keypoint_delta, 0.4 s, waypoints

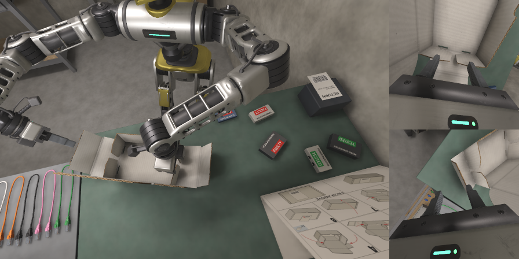R -477 519 198, 45 89 -7, 83 -44 -35, 56. L -111 552 138, 0 100 -1, 12 1 99, 67. Base. Camera 641, -7 91 40, 100 8 0

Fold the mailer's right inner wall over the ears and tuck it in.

R481547485508500483520485520 L499506501502499502501501502 B500500500
